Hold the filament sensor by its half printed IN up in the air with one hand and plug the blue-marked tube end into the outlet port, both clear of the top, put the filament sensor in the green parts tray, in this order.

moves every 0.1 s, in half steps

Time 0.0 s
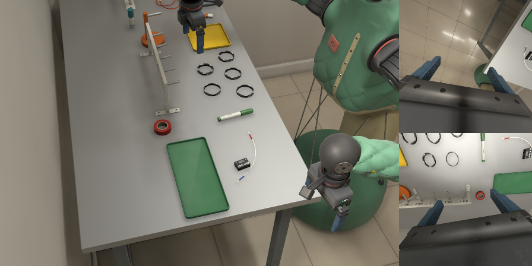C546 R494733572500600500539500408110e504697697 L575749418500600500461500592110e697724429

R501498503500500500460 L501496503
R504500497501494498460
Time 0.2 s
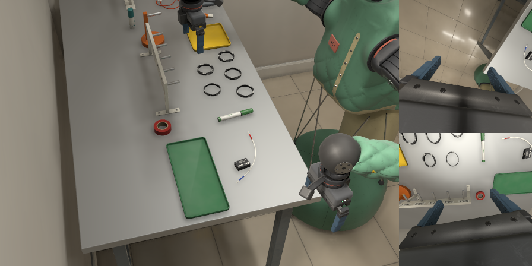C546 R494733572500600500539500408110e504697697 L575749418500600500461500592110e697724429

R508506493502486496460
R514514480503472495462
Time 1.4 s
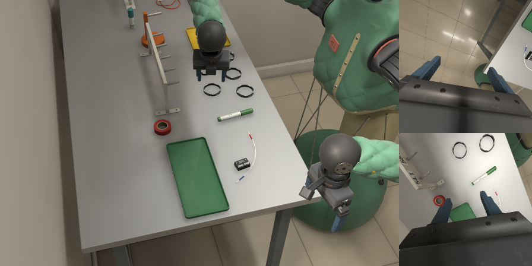C546 R509752546500596529600500501066e503694659 L575749418500600500461500592110e697724429

R529530454514436503500e532464404
R530532453514436503500e528480409
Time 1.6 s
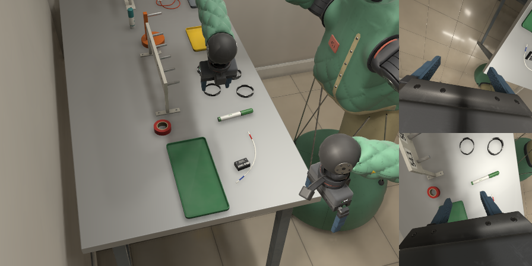C546 R512755540492594533597500524066e506690650 L575749418500600500461500592110e697724429

R530530453515436505500e520498411
R530534453514436507500e513514415
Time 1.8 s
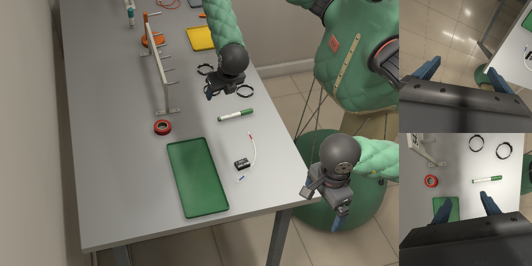C546 R515759535482592536589500546066e509688642 L575749418500600500461500592110e697723429

R529532454512438508500e515514425
R530534453511434510500e516514428
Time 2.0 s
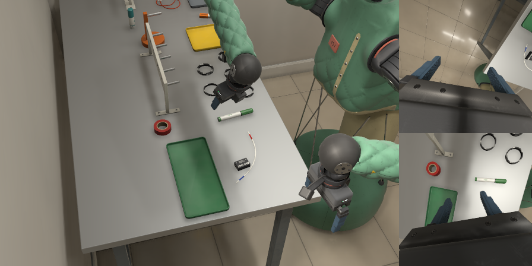C546 R518763530471589534576500565066e510689635 L575749418500600500461500592110e697723429

R530532453510436512500e517512435
R531532451509436513500e517510439
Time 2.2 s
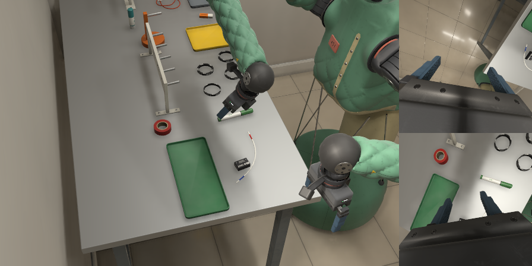C546 R521767525460587530559500581066e512689630 L575749418500600500461500592110e697723429

R530532453508436515500e516510445
R531532451505434516500e515510452
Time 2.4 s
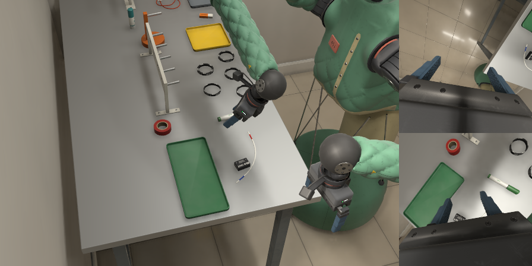C546 R524770519449583521539500592066e514689625 L575749418500600500461500592110e697723429

R530532453504436515500e511510461
R530534453502436514500e509512464
